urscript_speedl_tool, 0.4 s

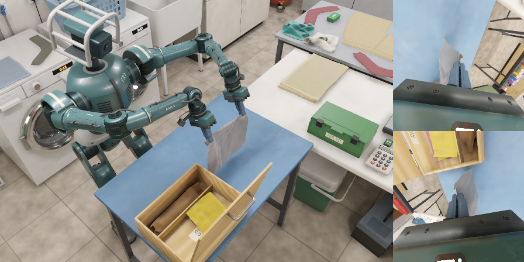R 17 1037 961, 31 91 -27, -67 41 62, 2. L 165 1043 1124, 31 91 -28, 68 -42 -60, 2. Base. Camera 2084, -3 72 70, 100 4 0

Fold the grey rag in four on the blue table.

speedl(in_tool([0.000, 0.014, 0.034, 0.00, 0.00, 0.00]), a=5) # right
rq_move(252) # right
speedl(in_tool([0.000, -0.013, 0.030, 0.00, 0.00, 0.00]), a=5) # left
rq_move(255) # left
set_base([0.000, 0.000, 0.000])
